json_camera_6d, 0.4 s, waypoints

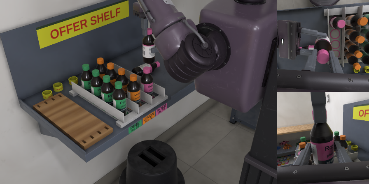R 47 -182 1271, -86 29 -41, -51 -47 72, 53. L 41 -238 1229, 2 83 55, -81 33 -47, 26. Base. Camera 743, -2 -83 -56
{"right": {"position": [0.047, -0.182, 1.271], "rotation": [-0.017, -0.831, -0.556, -0.506, -0.473, 0.721], "gripper": 0.053}, "left": {"position": [0.041, -0.238, 1.229], "rotation": [0.580, 0.441, -0.685, -0.814, 0.335, -0.474], "gripper": 0.026}, "base": [0.000, 0.000, 0.000]}

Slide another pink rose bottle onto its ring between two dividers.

{"right": {"position": [0.052, -0.184, 1.273], "rotation": [-0.018, -0.832, -0.554, -0.506, -0.470, 0.723], "gripper": 0.064}, "left": {"position": [0.039, -0.238, 1.228], "rotation": [0.547, 0.455, -0.703, -0.837, 0.320, -0.444], "gripper": 0.017}, "base": [0.000, 0.000, 0.000]}
